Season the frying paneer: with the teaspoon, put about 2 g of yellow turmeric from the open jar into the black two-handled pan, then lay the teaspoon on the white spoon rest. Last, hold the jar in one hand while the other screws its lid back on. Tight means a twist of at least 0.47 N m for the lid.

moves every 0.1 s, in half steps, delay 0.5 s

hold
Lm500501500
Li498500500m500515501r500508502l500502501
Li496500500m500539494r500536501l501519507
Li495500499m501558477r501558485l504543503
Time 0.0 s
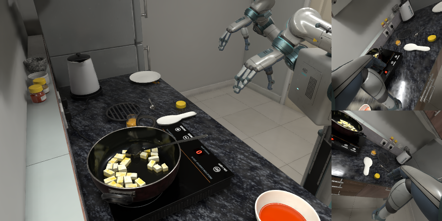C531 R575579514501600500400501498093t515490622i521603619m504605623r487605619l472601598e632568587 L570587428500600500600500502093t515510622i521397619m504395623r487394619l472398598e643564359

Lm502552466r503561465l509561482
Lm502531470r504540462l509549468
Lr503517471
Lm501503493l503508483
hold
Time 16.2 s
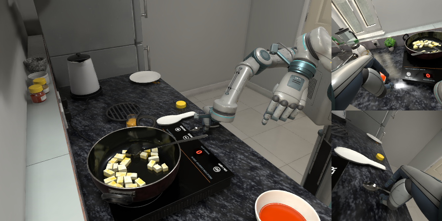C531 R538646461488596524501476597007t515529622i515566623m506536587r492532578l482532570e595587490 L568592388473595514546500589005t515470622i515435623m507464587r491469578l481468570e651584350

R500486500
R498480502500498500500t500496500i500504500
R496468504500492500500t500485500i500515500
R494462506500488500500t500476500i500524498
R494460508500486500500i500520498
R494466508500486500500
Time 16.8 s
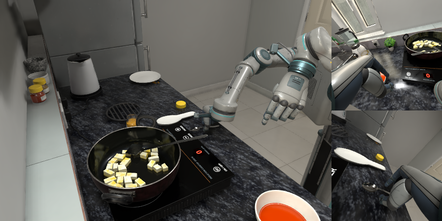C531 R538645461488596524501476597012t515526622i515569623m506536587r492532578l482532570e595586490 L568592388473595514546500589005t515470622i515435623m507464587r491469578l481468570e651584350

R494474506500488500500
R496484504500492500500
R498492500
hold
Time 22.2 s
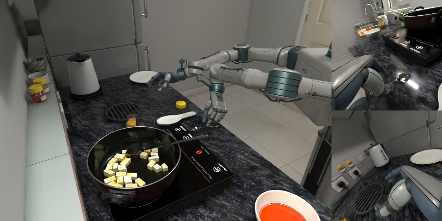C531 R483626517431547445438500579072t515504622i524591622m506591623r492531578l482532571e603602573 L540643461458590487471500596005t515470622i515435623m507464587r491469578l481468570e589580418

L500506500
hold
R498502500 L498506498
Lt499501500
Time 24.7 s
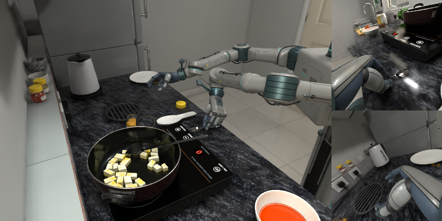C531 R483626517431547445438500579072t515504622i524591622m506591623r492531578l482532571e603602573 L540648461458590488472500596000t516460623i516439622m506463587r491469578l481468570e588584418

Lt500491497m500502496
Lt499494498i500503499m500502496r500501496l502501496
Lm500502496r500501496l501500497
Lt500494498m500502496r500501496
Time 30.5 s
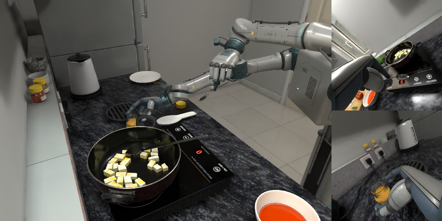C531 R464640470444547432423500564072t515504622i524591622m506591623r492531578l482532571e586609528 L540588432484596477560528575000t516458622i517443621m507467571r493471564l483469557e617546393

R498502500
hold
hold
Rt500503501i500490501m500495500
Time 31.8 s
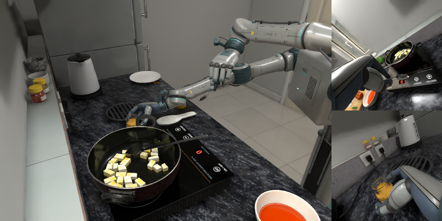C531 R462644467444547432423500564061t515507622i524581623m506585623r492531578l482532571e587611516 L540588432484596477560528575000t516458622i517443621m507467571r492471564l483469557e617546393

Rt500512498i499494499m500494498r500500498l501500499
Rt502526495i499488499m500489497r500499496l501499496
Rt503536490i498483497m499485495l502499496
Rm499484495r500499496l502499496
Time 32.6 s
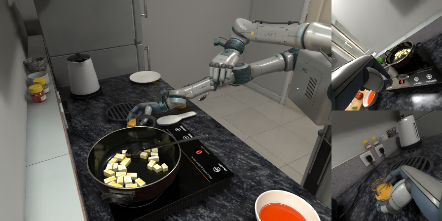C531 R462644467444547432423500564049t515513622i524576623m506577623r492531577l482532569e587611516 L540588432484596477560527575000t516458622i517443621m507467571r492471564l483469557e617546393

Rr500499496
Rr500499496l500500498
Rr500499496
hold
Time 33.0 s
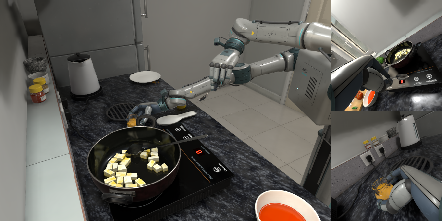C531 R462644467444547432423500564048t515514622i524576623m506577623r492530573l484531564e587611516 L540588432484596477560528575000t516458622i517443621m507467571r493471564l483469557e617546393

Rr500500497l500501499
hold
R500496500
R500490500r500500497l500501499 L498500500498500500500
R502480498
R506470496500500502500
R516460494502502508500 L500500502500502500500
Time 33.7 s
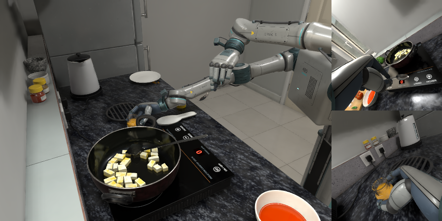C531 R462644467444547432423500564048t515514622i524576623m506577623r492528566l483530557e587611516 L540588432484596477560528575000t516458622i517443621m507467571r493471564l483469557e617546393

R530456489504502512500
R548456483508502518500e499500564
R562456477511504524500 L498502500498502500500
R571458470511504528500
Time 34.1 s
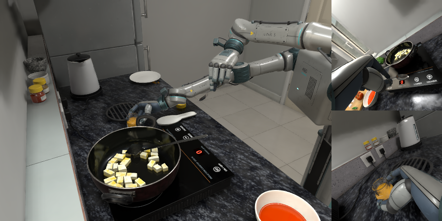C531 R462641467444547432423500564048t515514622i524576623m506577623r492528564l483531556e587610518 L539589432484596476560528575000t516458622i517443621m507467571r492471564l483469557e617545393

R575460468513504528500 L500500500
R577466466513504530500 L500500500498502498500
R579468466513506532500 L498500502
R579472466513506532500e500496504
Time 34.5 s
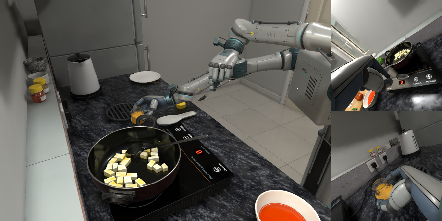C531 R470632464437544436425489565048t515514622i524576623m506577623r492528564l483531556e586608529 L539589432484596477561528574000t516458622i517443621m507467571r493471564l483469557e617546393

R579476466515504530500e500500500 L498500500
R581480464515504530500 L498500500500502500500
R579480466513506532500
R569486471511506528500 L498502502498502500500
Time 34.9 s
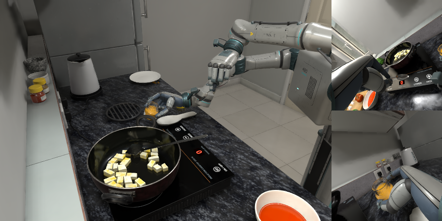C531 R488623457425533443434464566048t515514622i524576623m506577623r492528564l483531556e587606538 L539589432485596475563529572000t516458622i517443621m507467571r493471564l483469557e616546394

R557492475510504522500 L496504502
R538496483508502516500 L492508504
R522498490504502510500 L490510504
R512500494 L486514506
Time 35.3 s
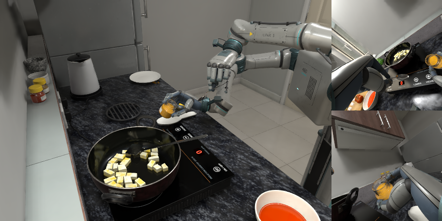C531 R503618451418523448444446564048t515514622i524576623m506577623r492528564l483531556e587605538 L538589432485596475563529572000t516458622i517443621m507467571r493471564l483469557e616546394

L484516508
L486518508
L488514508e484512504
L490510504
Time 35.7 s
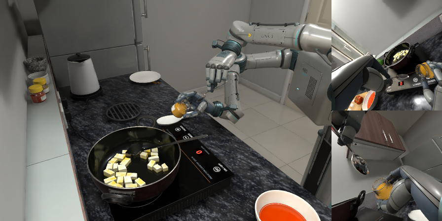C531 R514616447414514451455435561048t515514622i524576623m506577623r492528564l483531556e586603534 L537590433485595474564529571000t516458622i517443621m507467571r493471564l483469557e615546394

R500500498 L494506502
hold
hold
hold
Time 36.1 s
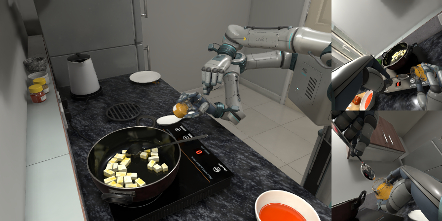C531 R515616446414513451456434561048t515514622i524576623m506577623r492528564l483531556e586603534 L534594435485595474564529571000t516458622i517443621m507467571r493471564l483469557e613548396

L498500502
L496502504502500498500
L492504506
L488508508502500498500
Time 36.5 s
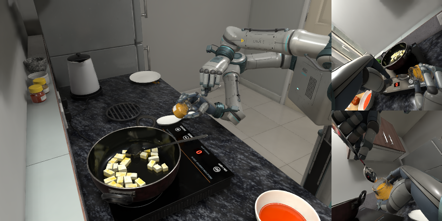C531 R514616446414513451456434561048t515514622i524576623m506577623r492528564l483531556e586603533 L533595435485595475564529571000t516458622i517443621m507467571r493471564l483469557e611549397

L484514510502500498500
L480520512502500498500
L478522510500498496500
L478524510498500496500
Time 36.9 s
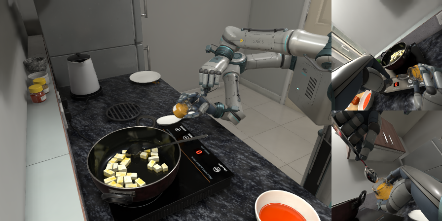C531 R514616446414513451456434561048t515514622i524576623m506577623r492528564l483531556e586603533 L532595436486596475564528572000t516458622i517443621m507467571r493471564l483469557e610550397

L480524510498500496500
L482524510
Rt502535489m500482495r499501499 L484522508500500502500
L488522506502500506500
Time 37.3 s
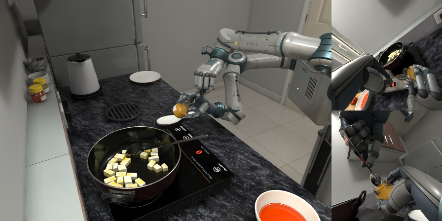C531 R514616446414513451456434561048t515514622i524576623m506577623r492528564l483531556e586603533 L528599438488596476564526572000t516458622i517443621m507467571r493471564l483469557e606552401

L494518504506500510500
L496514502508500514500
L500508500508500518500
L502506498510500522500
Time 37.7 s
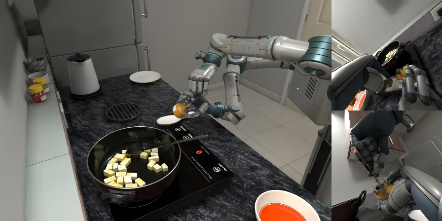C531 R514616446414513451456434561047t515514622i524576623m506577623r492528564l483531556e586603533 L524604440489596475565526572000t516458622i517443621m507467571r493471564l483469557e603555404

L504504498513500524500
L506504498513500524500
L504504498510500522500
L504504498510500522500
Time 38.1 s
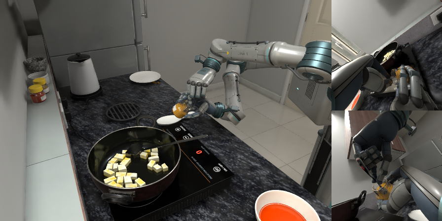C531 R514616446414513451456434561047t514514622i524576623m506577623r492529564l483531556e586603533 L522608441480596480562528573000t516458622i517443621m507467571r493471564l483469557e602557401

L504504498510500522500
L504506498513500524500e503520472
L504504498513500524500
Rt504535489r500500499 L506504496510500522500
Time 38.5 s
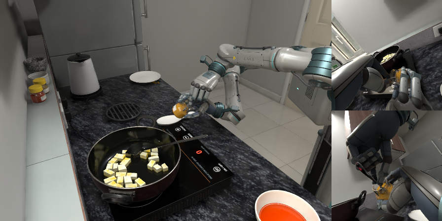C531 R514616446414513451456434561047t514514622i524576623m506577623r492529564l483531556e586603533 L523608441465593488557531576000t516458622i517443621m507467571r493471564l483469557e603559396

L510506494510500522500
L514506494510500522500
L516504494510500522500
L516502492510500522500
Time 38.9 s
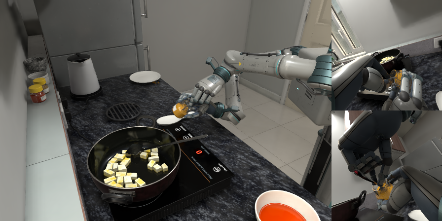C531 R515616446414513451456434561047t514514622i524576623m506577623r492529564l483531556e586603533 L523609441450587495552534579000t516458622i517443621m507467571r493471564l483469557e604562390

L516502490510500520500
L518502492508500516500
L520498492506500512500
L520494490504500508500
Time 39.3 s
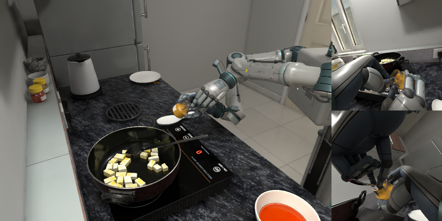C531 R514616446414513451456434561047t514514622i524576623m506577623r492529564l483531556e586603533 L525610440435576503545536582000t516458622i517443621m507467571r493471564l483469557e607565384

Rt505535489 L522490490
L522484490
L518480490498498498500
L518480492498498496500
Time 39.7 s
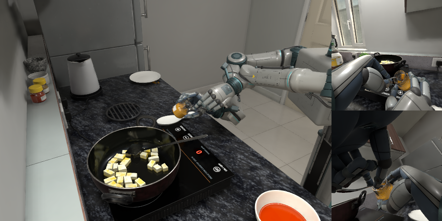C531 R514616446414513451456434561047t514514622i524576623m506577623r492529564l483531556e586603533 L528610438427567507541536584000t516458622i517443621m507467571r493471564l483469557e608566381

L516480494498500494500
L514484494
L510488496498500496500
L506492496
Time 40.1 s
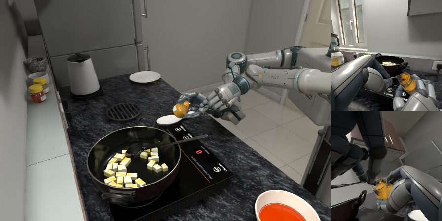C531 R514616446414513451456434561047t516514622i524576623m506577623r492529564l483531556e586603533 L532607436425566508540536584000t516458622i517443621m507467571r492471564l483469557e612565377

hold
hold
hold
hold
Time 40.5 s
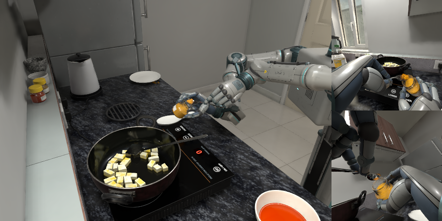C531 R515616446414513451456434561047t516514622i524576623m506577623r492529564l483531556e586603533 L536604434427568507541535584000t516458622i517443621m507467571r492471564l483469557e615563375

hold
hold
hold
Rt502535489
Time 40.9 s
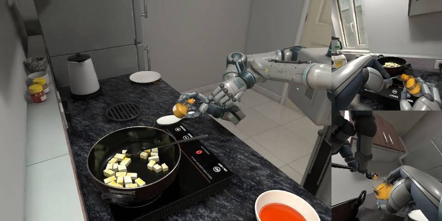C531 R514616446414513451456434561047t516514622i524576623m506577623r492529564l483531556e586603533 L536603434428569507541536584000t516458622i517443621m507467571r493471564l483469557e616562375

L502500500500500502500
R500498504 L504496498500502504500
R500500508 L506492494502502506500
R500500512500498498500 L510486490504502510500e512512482
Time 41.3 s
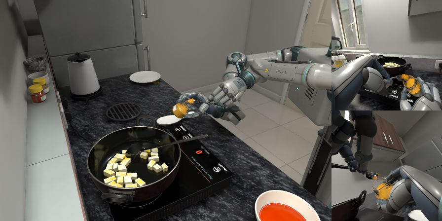C531 R514616446414513451456434561047t516514622i524576623m506577623r492529564l483531556e586603533 L536603434428569507541536584000t516458622i517443621m507467571r493471564l483469557e616562375

R500500514500498496500e505504524 L508482482504500514500
R500500518500498496500 L497476470504496514500
R500504522500496496500 L483470458502494510500
R499502524498496496500 L469468449502490506500
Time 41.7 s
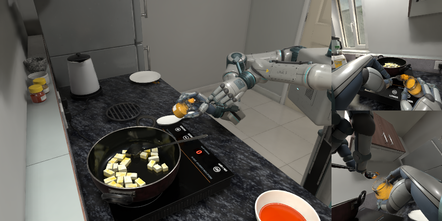C531 R514616447414513451456434561047t515514622i524576623m506577623r492529564l483531556e586603534 L536602434426567507541536584000t516458622i517443621m507467571r493471564l483469557e616563374

R498502522498496496500 L457472441502486504500
R498500522500498496500 L451476439500484502500
R498502522500498494500 L449482437500484502500
R499502524500496494500 L449486437500484502500e494512500
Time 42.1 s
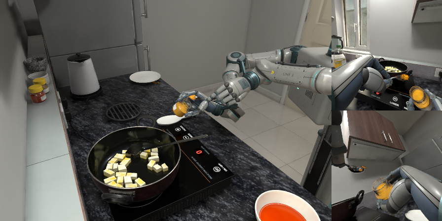C531 R515617450415515450453436560047t515514622i524576623m506577623r492529564l483531556e586604538 L537598429421560508537537585000t516458622i517443621m507467571r493471564l483469557e620564370

R501502524500496494500 L449490437500484500500e490514502
R499502530498496494500 L447494433500482500500
R499502532498496494500 L447500435500482502500
R499504534500496492500 L449506437500484502500
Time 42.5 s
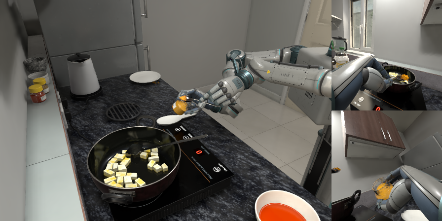C531 R514617455417518448449438560047t515514622i524576623m506577623r492529564l483531556e588603543 L527592416419558501527537589000t516458622i517443621m507467571r493471564l483469557e622566368

R499504536498494492500 L449508437500484502500
R501504538498494492500 L449512435500484500500
R499504542498494492500 L449518439500484500500
R499504546500494490500 L451522439500484502500
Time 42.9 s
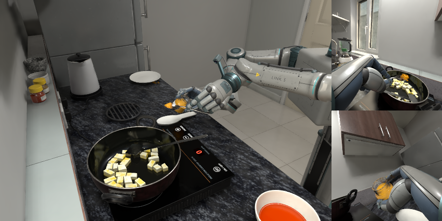C531 R514618460419521445444441559047t515514622i524576623m506577623r492529564l483531556e590602550 L515590401419558491516537592000t516458622i517443621m507467571r493471564l483469557e620568368

R499506552500492488500 L457524447504486502500
R497506558498492488500 L465522457510488500500
R497506564498492486500e545498559 L475518473516490498500
R499508566498490484500 L486512484524492495500
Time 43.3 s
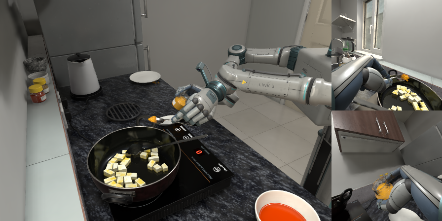C531 R514619468423525442439445557047t515514622i524576623m506577623r492529564l483531556e593601558 L504593387421558481505537593000t516458622i517443621m507467571r493471564l483469557e615570371

R500508572498490484500 L494506492530492495500
R498506574498490484500 L498504496534494495500
R498508576496490484500 L500502498536494495500
R498510576496488484500 L500502498536494495500
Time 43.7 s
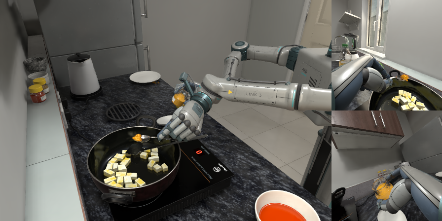C531 R514621480429531437431452554047t515514622i524576623m506577623r492529564l483531556e600599569 L495598376423559476495532595000t516458622i517443621m507467571r492471564l483469557e610573375

R498510576498488484500 L500504498534494495500
R496510576500490482500 L500504498534494497500
R496510574500490482500 L500504498534492497500
R498510574498488484500 L500504496534492497500e496514500
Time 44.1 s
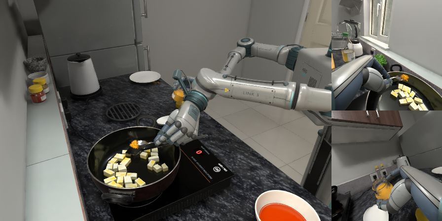C531 R514623495438538431422462550047t515514622i524576623m506577623r492529564l483531556e611597581 L493600375427567487491510599000t516458622i517443621m507467571r493471564l483469557e608575376

R498510576498488484500 L500504498534492499500
R498510576498490482500 L500506496534490499500
R498508572498490482500 L500504498534492499500
R495508570498490484500 L500504498532492499500
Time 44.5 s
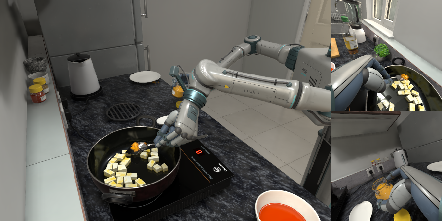C531 R514626513451544425413475543047t515514622i524576623m506577623r492529564l483531556e625595590 L493601375429570503485481597000t516458622i517443621m507467571r492471564l483469557e607576377

R495506568498490486500 L500506496532490499500
R497506560498492486500e490446482 L500506498532490499500
R497506550500494488500e488462484 L500504498532490499500
R499504534500496492500e492476488 L500506498534490499500
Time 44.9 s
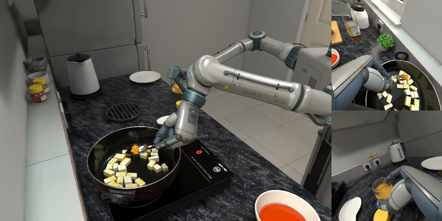C531 R514628527461547421408486537047t515514622i524576623m506577623r492529564l483531556e630591592 L493602375429569514479460589000t516458622i517443621m507467571r493471564l483469557e606578377

R500504520 L500506498534488499500
L500506498534488499500
L500506498534488499500
L500506498532486501500
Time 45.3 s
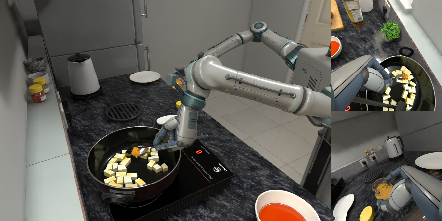C531 R513630541472549417405497531047t515514622i524576623m506577623r492529564l483531556e629579590 L493603375428564525473440575000t516458622i517443621m507467571r493471564l483469557e605579378

L500506498532486501500
L502506498532486501500
L500506500532486501500
L500506500532486501500
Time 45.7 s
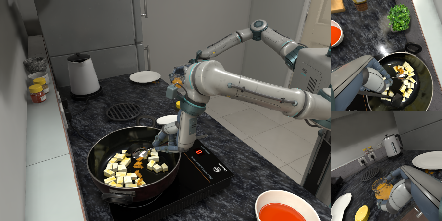C531 R513631545474549417404499529047t515514622i524576623m506577623r492529564l483531556e628576588 L493604375425557534466423555000t516458622i517443621m507467571r492471564l483469557e603581379

L500504500534486499500
L500500498532484501500
L500500502532484501500
L502496500530484501500
